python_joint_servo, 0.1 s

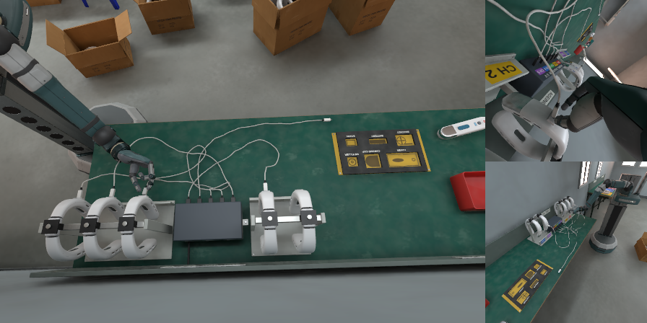R joints 52 77 70 -53 -91, 522 -648 177, 2 -100 -4, 100 2 -6, 7, tips 15 31 124, 15 62 125, 6 44 75. Torso joints 716. Base. Camera 840 -908 989, 3 33 -94, 98 -19 -3
arm.servo_j([0.909, 1.340, 1.227, -0.924, -1.594])
arm.gripper.move(0.007)
arm.move_thumb(0.015, 0.031, 0.124)
arm.move_index(0.015, 0.062, 0.125)
arm.move_middle(0.006, 0.044, 0.075)
torso.move(0.716)
base.move(0.000, 0.000, 0.000)

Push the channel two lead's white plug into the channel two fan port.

arm.servo_j([0.908, 1.346, 1.221, -0.925, -1.594])
arm.move_index(0.015, 0.063, 0.125)
arm.move_middle(0.006, 0.043, 0.075)
